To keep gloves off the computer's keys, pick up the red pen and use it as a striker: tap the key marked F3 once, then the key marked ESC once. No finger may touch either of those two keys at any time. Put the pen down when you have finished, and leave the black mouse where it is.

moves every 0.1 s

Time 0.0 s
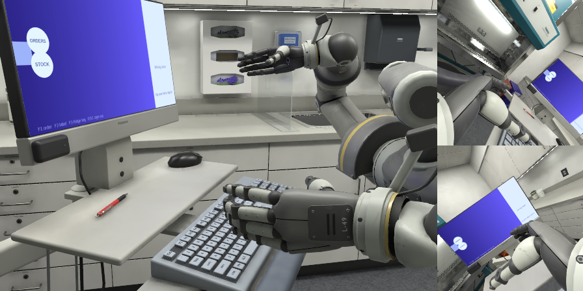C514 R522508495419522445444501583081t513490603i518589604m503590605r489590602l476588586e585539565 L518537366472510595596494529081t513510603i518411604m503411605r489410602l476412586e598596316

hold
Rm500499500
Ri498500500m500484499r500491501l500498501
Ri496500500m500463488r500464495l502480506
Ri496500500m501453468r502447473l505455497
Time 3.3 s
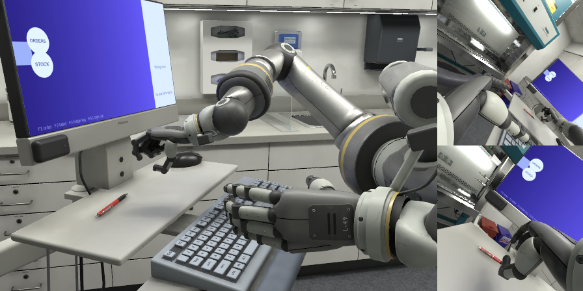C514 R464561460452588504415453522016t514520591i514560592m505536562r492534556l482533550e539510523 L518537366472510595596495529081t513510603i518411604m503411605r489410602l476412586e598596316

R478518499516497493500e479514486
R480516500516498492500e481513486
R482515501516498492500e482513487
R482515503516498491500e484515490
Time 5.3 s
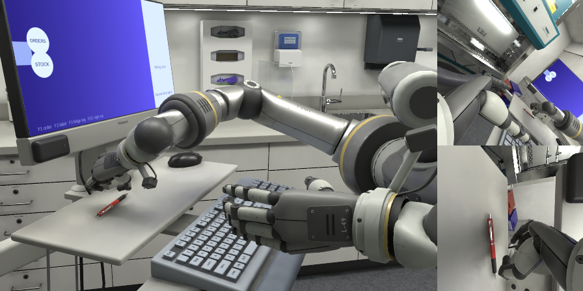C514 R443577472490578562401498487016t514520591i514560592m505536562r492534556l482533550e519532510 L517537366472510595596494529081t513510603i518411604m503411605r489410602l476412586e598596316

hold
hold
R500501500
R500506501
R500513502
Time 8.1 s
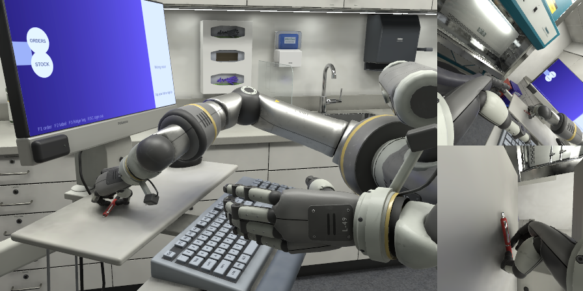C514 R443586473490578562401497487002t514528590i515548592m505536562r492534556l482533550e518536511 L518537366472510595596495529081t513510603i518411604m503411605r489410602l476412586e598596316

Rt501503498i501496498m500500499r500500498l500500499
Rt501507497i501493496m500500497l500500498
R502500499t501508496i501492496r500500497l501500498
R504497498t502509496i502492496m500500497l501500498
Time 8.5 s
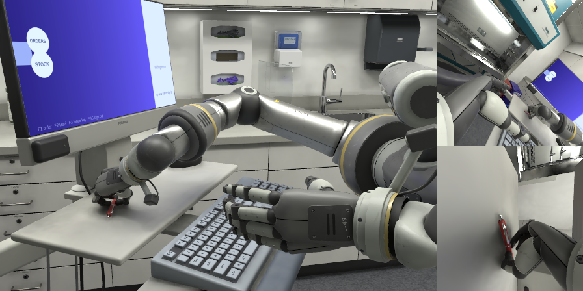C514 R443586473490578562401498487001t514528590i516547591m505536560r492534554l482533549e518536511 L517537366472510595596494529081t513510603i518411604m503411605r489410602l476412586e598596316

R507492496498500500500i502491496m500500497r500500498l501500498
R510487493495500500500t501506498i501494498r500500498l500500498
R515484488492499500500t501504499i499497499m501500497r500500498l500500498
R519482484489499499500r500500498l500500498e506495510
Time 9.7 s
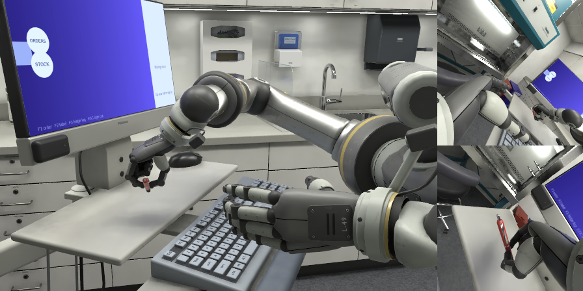C514 R467568451492599508401493487002t515528590i516546591m505538554r492535549l482535544e525532524 L518537366472510595596495529081t513510603i518411604m503411605r489410602l476412586e598596316

R520491484481499499500e506506514
R519492485481499499500e506506513
R519493485481499499500e506507513
R519494485482499499500e505510513
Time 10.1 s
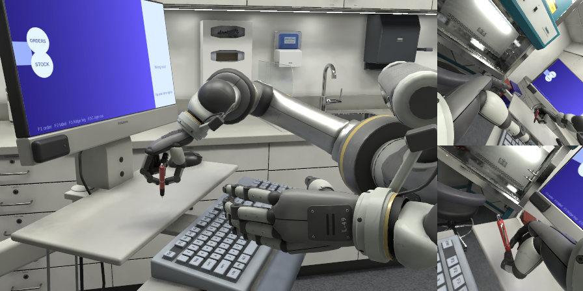C514 R475564443493598481401490488002t515528590i516546591m505538554r492535548l482535544e528534530 L517537366472510595596495529081t513510603i518411604m503411605r489410602l476412586e598596316

R519496486482499499500
R519497487481499499500
R518499488481499499500
R518500488482499499500
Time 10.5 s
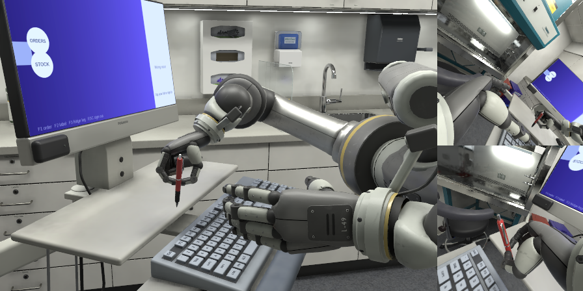C514 R484562437495589455401489490002t515528590i516546591m505538554r492535548l482535544e530539535 L517537366472510595596494529081t513510603i518411604m503411605r489410602l476412586e598596316

R516502489483499498500
R514504491485499499500
R511505493488500499500
R508506494492500499500
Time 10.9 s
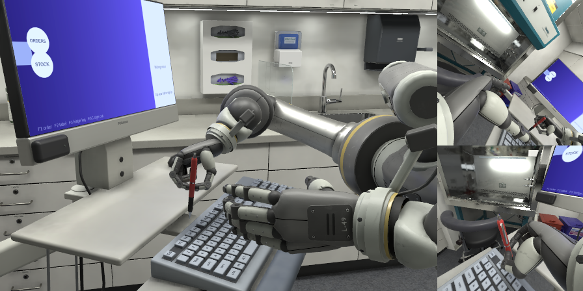C514 R490563432497577436401488491002t515528590i516546591m505538554r492535548l482535544e532543539 L517537366472510595596494529081t513510603i518411604m503411605r489410602l476412586e598596316

R505506496494499500500
R503506498496499500500e500510503
R502505500
R500504500
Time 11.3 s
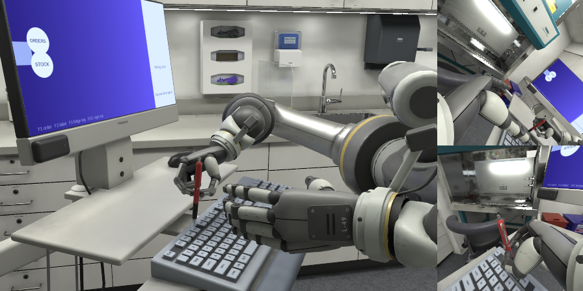C514 R492565431497573432401488491002t515528590i516546591m505538554r492535548l482535544e532547540 L517537366472510595596494529081t513510603i518411604m503411605r489410602l476412586e598596316

hold
hold
hold
R498502501
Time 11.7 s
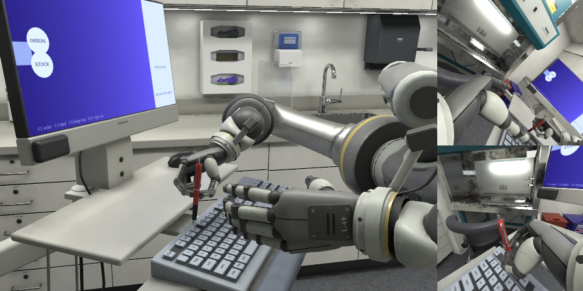C514 R491566431497573432401488491002t515528590i516546591m505538554r492535548l482535544e532547540 L517537366472510595596495529081t513510603i518411604m503411605r489410602l476412586e598596316

R496505503
R496506503
R498506501
R500506500
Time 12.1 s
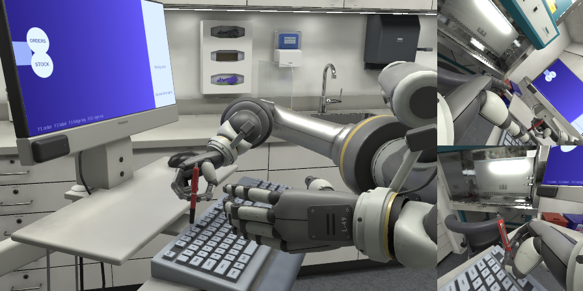C514 R490568432498573432401488491002t515528590i516546591m505538554r492535548l482535544e533548541 L517537366472510595596494529081t513510603i518411604m503411605r489410602l476412586e598596316

R500506501
R499505501
R499504500
hold
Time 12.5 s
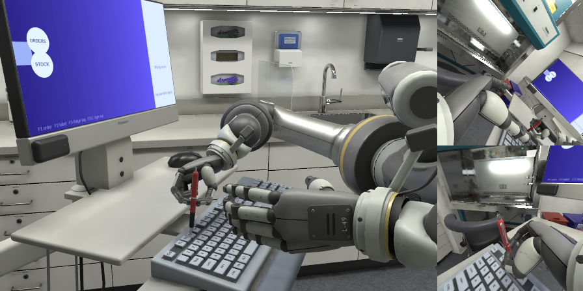C514 R490570432497573432401488491002t515528590i516546591m505538554r492535548l482535544e533549541 L517537366472510595596495529081t513510603i518411604m503411605r489410602l476412586e598596316

hold
R501497500e502493501
R501494500e502490500
R500491498e500491498
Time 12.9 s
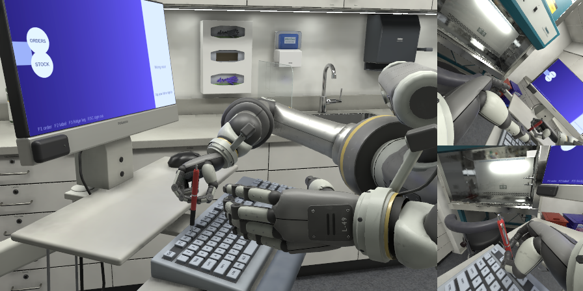C514 R490568432497573432401488491002t515528590i516546591m505538554r492535548l482535544e533546541 L518537366472510595596494529081t513510603i518411604m503411605r489410602l476412586e598596316

R498490494
R495490486
R492490478
R489493471
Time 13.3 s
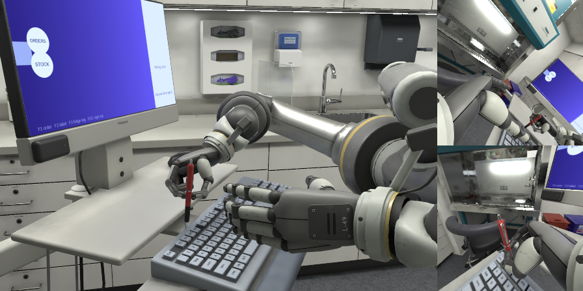C514 R488564425498573432401488491002t515528590i516546591m505538554r492535548l482535544e529543536 L518537366472510595596495529081t513510603i518411604m503411605r489410602l476412586e598596315

R487497468
R489501473e483500473
R492503480e488502480
R495504488
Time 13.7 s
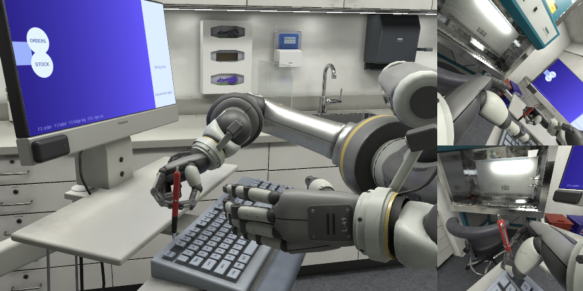C514 R484565415498573432401488491002t515528590i516546591m505538554r492535548l482535544e523541525 L517537366472510595596495529081t513510603i518411604m503411605r489410602l476412586e598596316

R497504492
R498503496
R499502498
hold
